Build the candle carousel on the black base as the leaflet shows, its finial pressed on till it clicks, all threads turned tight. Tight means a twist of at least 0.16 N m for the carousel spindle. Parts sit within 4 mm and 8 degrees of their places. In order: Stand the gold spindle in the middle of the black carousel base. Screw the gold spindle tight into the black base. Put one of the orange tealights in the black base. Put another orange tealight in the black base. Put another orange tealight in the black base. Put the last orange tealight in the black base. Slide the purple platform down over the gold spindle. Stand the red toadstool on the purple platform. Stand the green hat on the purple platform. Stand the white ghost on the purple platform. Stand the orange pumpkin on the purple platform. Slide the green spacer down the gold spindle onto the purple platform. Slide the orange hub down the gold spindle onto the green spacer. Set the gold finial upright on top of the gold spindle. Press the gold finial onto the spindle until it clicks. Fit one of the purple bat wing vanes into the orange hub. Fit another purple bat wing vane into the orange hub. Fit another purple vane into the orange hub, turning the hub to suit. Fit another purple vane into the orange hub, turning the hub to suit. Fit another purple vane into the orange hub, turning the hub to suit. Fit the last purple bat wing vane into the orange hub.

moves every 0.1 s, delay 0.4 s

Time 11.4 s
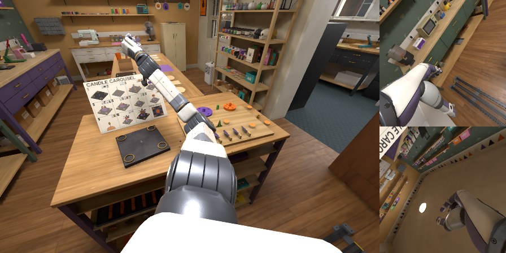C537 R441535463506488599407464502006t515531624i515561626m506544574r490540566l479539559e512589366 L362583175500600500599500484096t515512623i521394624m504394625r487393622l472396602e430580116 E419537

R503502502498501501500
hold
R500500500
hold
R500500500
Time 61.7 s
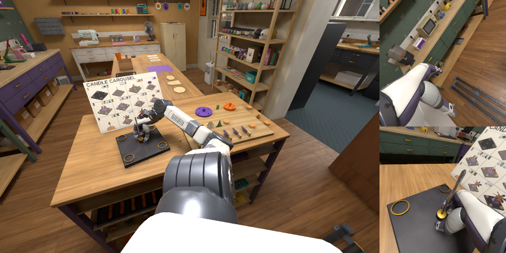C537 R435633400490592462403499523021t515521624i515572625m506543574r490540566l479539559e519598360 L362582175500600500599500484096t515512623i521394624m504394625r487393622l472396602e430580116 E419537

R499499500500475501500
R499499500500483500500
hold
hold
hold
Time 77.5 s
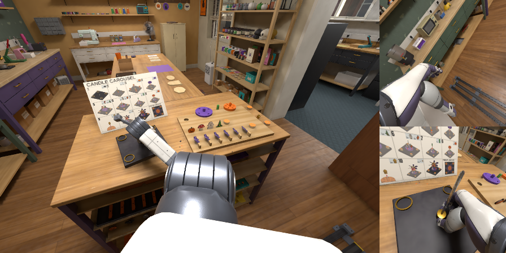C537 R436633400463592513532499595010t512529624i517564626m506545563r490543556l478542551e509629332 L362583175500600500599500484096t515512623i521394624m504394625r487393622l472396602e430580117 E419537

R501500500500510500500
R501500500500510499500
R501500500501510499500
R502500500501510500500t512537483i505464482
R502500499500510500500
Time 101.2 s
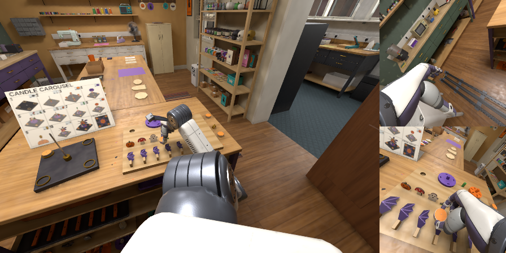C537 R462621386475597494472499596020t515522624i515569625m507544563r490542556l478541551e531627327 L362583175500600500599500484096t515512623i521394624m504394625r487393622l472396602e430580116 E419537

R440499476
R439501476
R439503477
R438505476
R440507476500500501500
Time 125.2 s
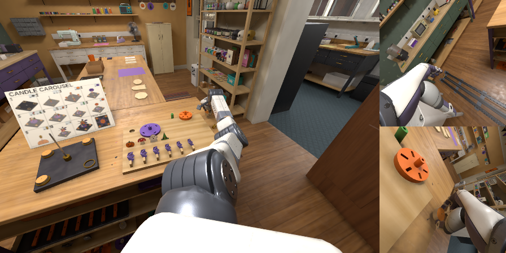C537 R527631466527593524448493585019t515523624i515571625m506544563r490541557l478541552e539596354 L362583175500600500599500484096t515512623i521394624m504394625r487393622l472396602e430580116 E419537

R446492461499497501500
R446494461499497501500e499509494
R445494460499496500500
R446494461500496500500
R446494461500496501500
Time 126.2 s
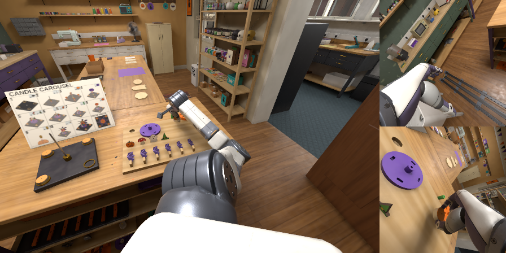C537 R475621428523593527439492579019t515523624i515571625m506544563r490542556l478542551e538607347 L362583175500600500599500484096t515512623i521394624m504394625r487393622l472396602e430580117 E419537

R447498461499496500500e475491516
R448499462499496501500e471491516
R448500462500496501500
R447501461500496500500
R447502461499496500500
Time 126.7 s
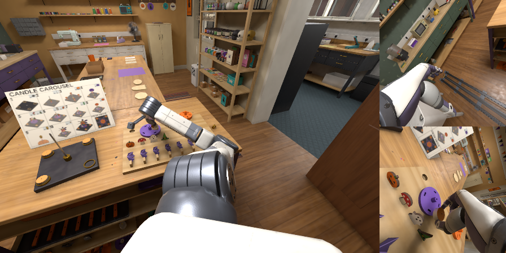C537 R447620408522593528434493575019t515523624i515571625m506544563r490542556l478542551e528604354 L362583175500600500599500484096t515512623i521394624m504394625r487393622l472396602e430580116 E419537

R446502461499496500500
R447504461499496500500
R446504460500496501500
R447509460500497501500
R448513462500497501500
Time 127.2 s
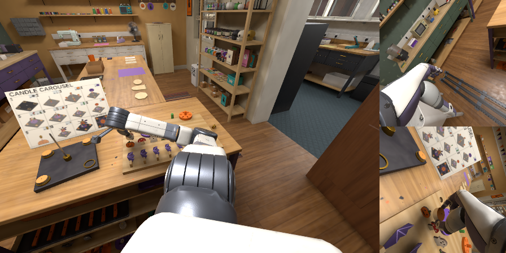C537 R420620389520593530429493570019t515523624i515571625m506544563r490542556l478542551e508601360 L362583175500600500599500484096t515512623i521394624m504394625r487393622l472396602e430580116 E419537

R453516465500497500500
R459516470
R472516479
R483516488
R493511495
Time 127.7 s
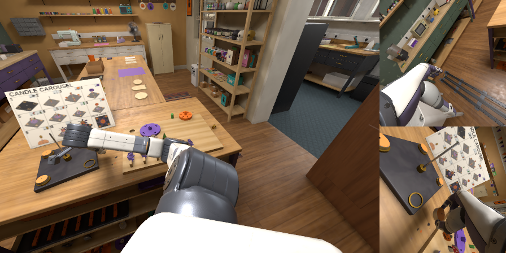C537 R394625369518593531426493567019t515523624i515571625m506544563r490542556l478542551e481608351 L362583175500600500599500484096t515512623i521394624m504394625r487393622l472396602e430580116 E419537

hold
hold
hold
R500502500500500501500
R500505500
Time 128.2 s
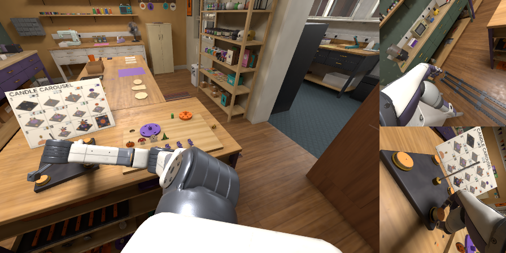C537 R385631363518593531425493566019t515523624i515571625m506544563r490542556l478542551e474611346 L362583175500600500599500484096t515512623i521394624m504394625r487393622l472396602e430580116 E419537

R501506500500500501500
R501506500
R500505500
R500504500
Rt500511498r500501499
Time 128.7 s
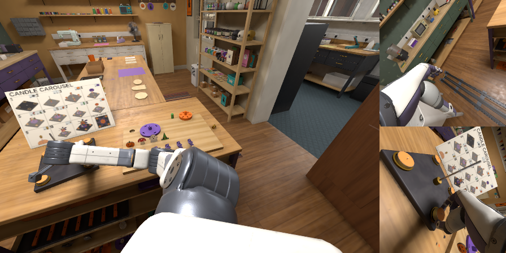C537 R385633363517594531425492566019t515523624i515571625m506544563r490542556l478542551e475612346 L362583175500600500599500484096t515512623i521394624m504394625r487393622l472396602e430580116 E419537

hold
hold
hold
R500501500t501508499i501491498
Rt500503500i500497500
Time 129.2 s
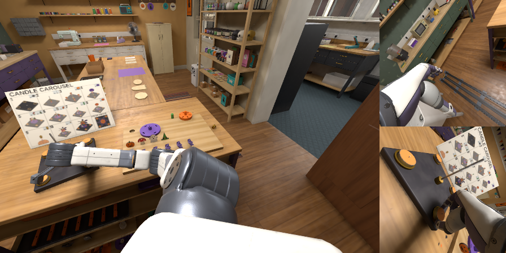C537 R385634363517594531425491566019t515523624i515571625m506544563r490543556l478542551e475612345 L362583175500600500599500484096t515512623i521394624m504394625r487393622l472396602e430580116 E419537

Rt500499500i500501500
Rt500497500i500503500
Rt500495500i500505500
Rt501493500i501507500m500499505r500498504l500499504
Rt501493500i500505500m500498507r500499503l500499503
Rt501497500i500502500m500499509r500498507l501498506
R500498500m500500506r500499504l500500503
R499492499t500501500m500501504l500500503
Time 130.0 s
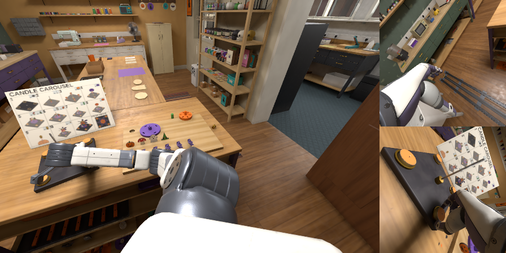C537 R386634363517594531425492566026t514519624i515575626m506544563r490543556l478542551e475612345 L362583175500600500599500484096t515512623i521394624m504394625r487393622l472396602e430580116 E419537

R498484498r500500502l500500502
R498481497r500500502
R499482497m500500501r500500502
R499489498r500500502l501500501
Rr500500502
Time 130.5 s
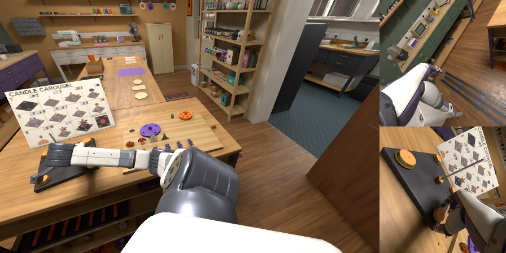C537 R385632363517594531425491566031t515515624i515579626m506543573r490540562l478540557e474612345 L362583175500600500599500484096t515512623i521394624m504394625r487393622l472396602e430580116 E419537

hold
R500500500l500499501
hold
R500497500 L500498500
R500491500e500491501 L500491500e500491500
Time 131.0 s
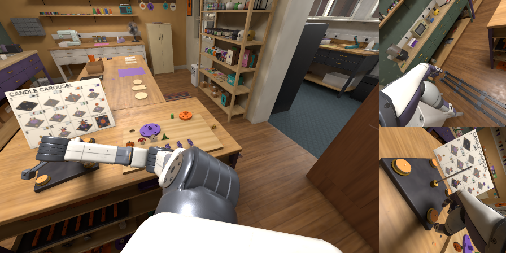C537 R385626362517594531425492566031t515515624i515579626m506543574r490540566l479539559e472610346 L362583175500600500599500484096t515512623i521394624m504394625r487393622l472396602e430580116 E419537

R500483500e500482501 L500482500e500483500
R500476500e500477500 L500476500e500477500
R500474500e499477500 L501475500e499477501
R500476500e500478500 L500477500e499477500
R500483500e502480500 L499483500e502480499
L499492500
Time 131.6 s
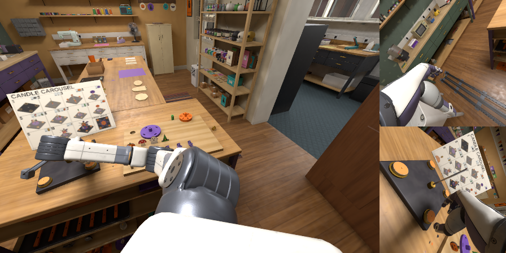C537 R385626362517594531425492566031t515515624i515579626m506543574r490540566l479539560e472610346 L362582175500600500599500484096t515512623i521394624m504394625r487393622l472396602e430580117 E419537

hold
hold
hold
hold
hold
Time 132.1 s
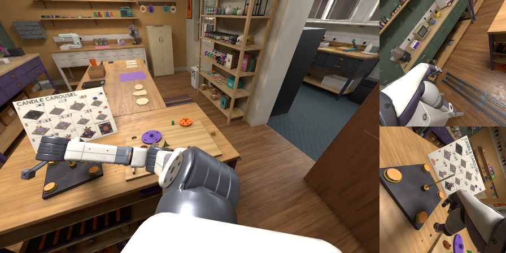C537 R385626362517594531425492566031t515515624i515579626m506543574r490540566l479539560e472610346 L362583175500600500599500484096t515512623i521394624m504394625r487393622l472396602e430580116 E419537

R510501510499501502500t500505500i500494500
R520503522497502504500
R532505535494504507500t500505500i500494500
R539506543491506510500t500504500i500496500
R544506547489507512500t500504499i500495499r500500499l500500499
R545506549488508513500t500502500i500499500r499500500l500501500
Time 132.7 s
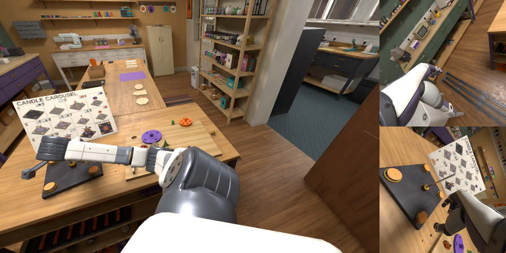C537 R387627364516594530426491567027t515517625i515576626m506543574r490540566l479539560e477610348 L362583175500600500599500484096t515512623i521394624m504394625r487393622l472396602e430580117 E419537

R546507550487509514500
R545507549487509514500i500501500
R546508550488509514500l501500500 L500500500
R546508550488509514500r501500500
R547508550488509514500
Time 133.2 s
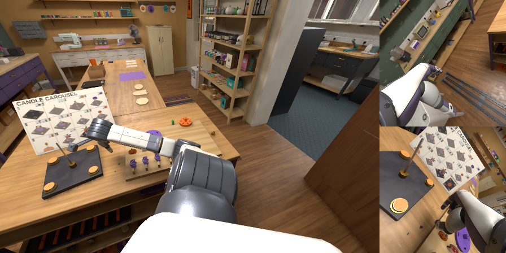C537 R407630386499599512436490576019t515523624i515571625m506543574r490540566l478539559e505609355 L362583175500600500599500484096t515512623i521394624m504394625r487393622l472396602e430580116 E419537

R546508549488509514500
R542508545490508512500
R536507539492507509500
R528505530495504506500
R520503522497503504500
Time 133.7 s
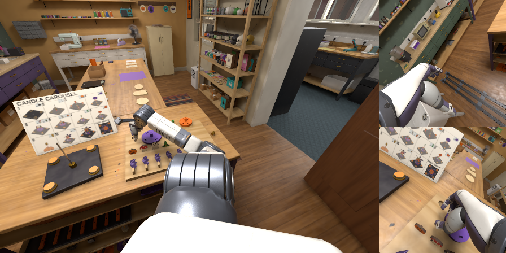C537 R430634411474596491451495587019t515522625i515571625m506543574r490540566l479539560e522612350 L362583175500600500599500484096t515512623i521394624m504394625r487393622l472396602e430580116 E419537

R511502512
hold
R500500500
hold
hold
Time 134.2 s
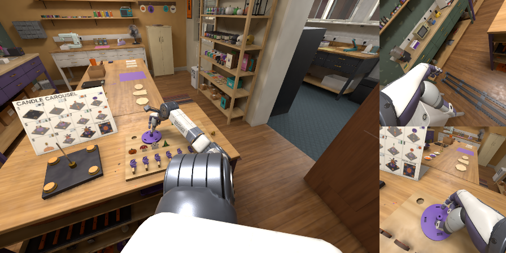C537 R444636427461590484459499591019t515522625i515571625m506543574r490540566l479539560e524612349 L362583175500600500599500484096t515512623i521394624m504394625r487393622l472396602e430580116 E419537

R497507499
R495514498
R495518497
R496516498
R497513499
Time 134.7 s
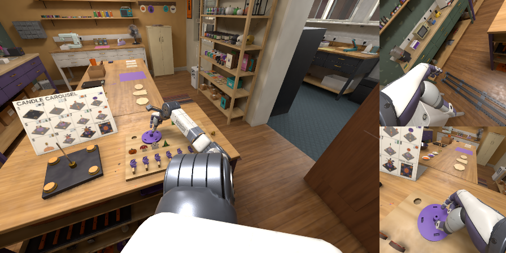C537 R445637427461591484459499591019t515522625i515571625m506543574r490540566l479539560e524612349 L362583175500600500599500484096t515512623i521394624m504394625r487393622l472396602e430580116 E419537

R498509499
R499505499
hold
hold
hold
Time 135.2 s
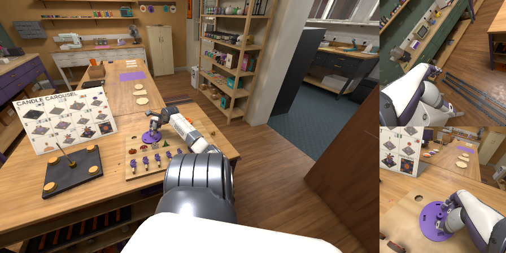C537 R443644426461591484459499591019t515522625i515571625m506543574r490540566l479539560e522614348 L362583175500600500599500484096t515512623i521394624m504394625r487393622l472396602e430580116 E419537

Rt500505500i500496500
hold
Rt500505500i500496500
Rt500505500i500495500
Rt500504500
Rt500504500i500495500
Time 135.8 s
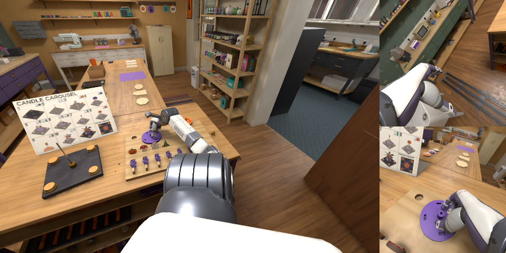C537 R442645426461591484459499591015t515526625i515569625m506543574r490540566l479539560e522615347 L362583175500600500599500484096t515512623i521394624m504394625r487393622l472396602e430580116 E419537

Rt499505500i500495500
Rt499502500i500495500
Rt500502499i500498499
Rt501506498i501494498m500500499r500500499l500500499
Rt501512496i501490496m500500497r500500497l500500497
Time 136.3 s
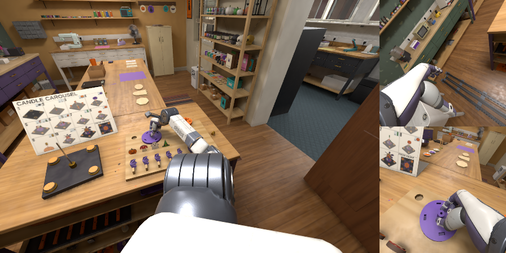C537 R442645426461591484459499591006t515531625i516563626m506543574r490540566l479539560e522615347 L362583175500600500599500484096t515512623i521394624m504394625r487393622l472396602e430580116 E419537

Rt501514496i502488496
R500498500m500500497r500500497l501500497
R500494500m500500497r500500497l501500498
R500489500m500500497l500500498
R500485500m500500497r500500497l500500498
R500486500
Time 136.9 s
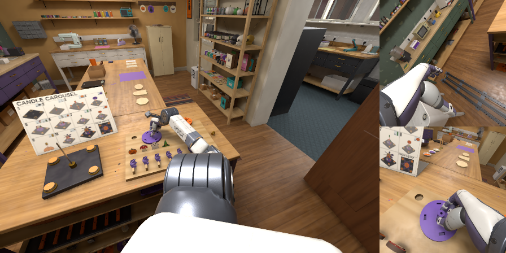C537 R442645426461591484459499591004t515533624i516561625m506544571r490540563l479539556e522615347 L362583175500600500599500484096t515512623i521394624m504394625r487393622l472396602e430580116 E419537

Rm500500497r499500497l500501498
hold
Rm500500497r500501498l500501498
hold
R498498499t502513496m500501498r500501499l500501499
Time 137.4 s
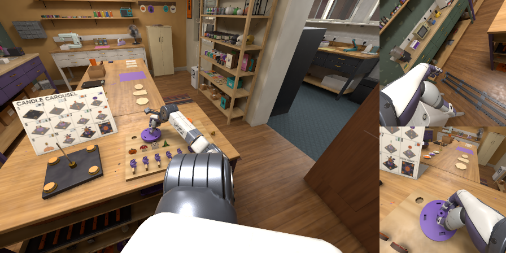C537 R442640426461591484459499591004t515533624i516561625m506544567r490540559l479540553e523613349 L362583175500600500599500484096t515512623i521394624m504394625r487393622l472396602e430580116 E419537

R490492493
R480485486
R469478480501501500500m500500499r500501499
R461473475500502499500
R456469471500503499500
R454469470500504500500
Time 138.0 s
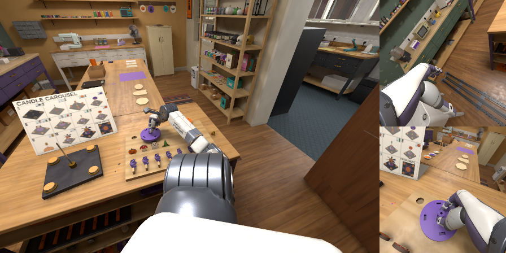C537 R440638424461591484459499591005t515533624i516561625m506545564r490541557l478541551e521613349 L362583175500600500599500484096t515512623i521394624m504394625r487393622l472396602e430580116 E419537

R452470469500506500500
R452472469499507500500
R451472468499507500500
R451473469500507500500
R451473469500508500500
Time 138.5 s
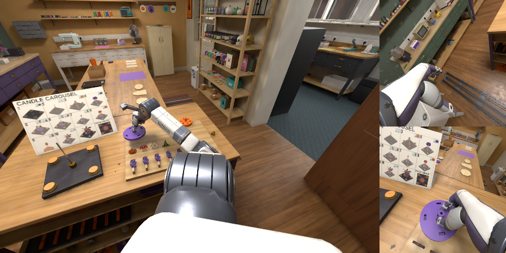C537 R419624411461591486464498593005t515533624i516561625m506545563r490542556l478542551e510611353 L362583175500600500599500484096t515512623i521394624m504394625r487393622l472396602e430580116 E419537

R451474468500508500500
R450476467499507500500
R449478467500506500500
R449481467500506500500
R450484467500505500500
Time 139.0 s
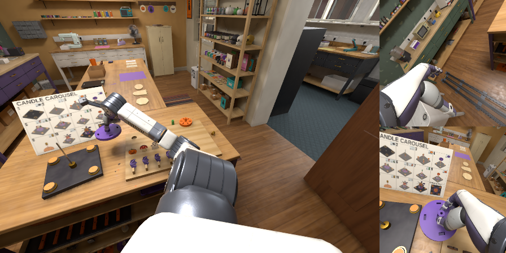C537 R394610395459591492478499597005t515533624i516561625m506545563r490542556l478542551e487607354 L362583175500600500599500484096t515512623i521394624m504394625r487393622l472396602e430580116 E419537

R453489468500504500500
R459495472
R472502480
R483507488
R493507494
